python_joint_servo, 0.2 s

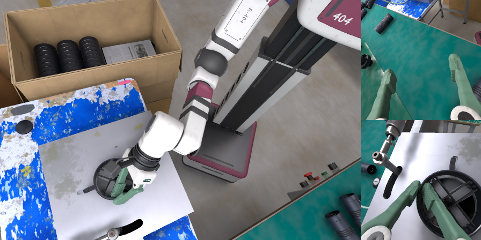R joints 19 13 78 -5 -55 -121, 572 -362 182, 67 -22 -71, -63 -68 -38, 4. L joints 35 35 46 84 -83 74, 526 312 186, 27 -74 -62, -96 -16 -22, 100. Torso joints 827. Camera 604 -285 749, -45 -1 -89, -32 93 15
right.servo_j([0.325, 0.220, 1.366, -0.092, -0.957, -2.116])
right.gripper.move(0.004)
left.servo_j([0.606, 0.620, 0.795, 1.462, -1.452, 1.285])
left.gripper.move(0.100)
torso.move(0.827)

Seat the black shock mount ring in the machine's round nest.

right.servo_j([0.319, 0.220, 1.378, -0.093, -0.965, -2.106])
right.gripper.move(0.000)
left.servo_j([0.598, 0.621, 0.809, 1.464, -1.452, 1.292])
